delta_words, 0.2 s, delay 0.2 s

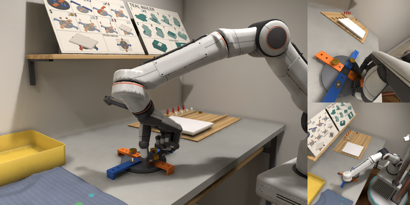R 9 330 775, 0 100 0, 67 0 74, 12, tips 25 42 154, 26 87 156, 9 64 90, -14 60 82, -32 59 74. Base. Camera 358, 0 18 98, 100 0 0

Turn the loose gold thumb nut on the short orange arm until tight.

R right 0 tipaway 0 close 5t483504500i516496500m500500504r500500503l501499503 B500500500
